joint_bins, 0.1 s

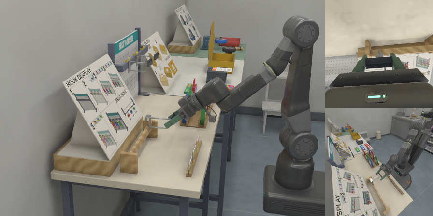R joints -19 13 116 -78 14 90, 555 103 902, 76 2 -65, -2 100 1, 68. Torso joints 251. Base. Camera 243 1537 1508, 22 -91 -35, -97 -24 1

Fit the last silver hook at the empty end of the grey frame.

129 123 122 159 133 96 134 128 128 128 128
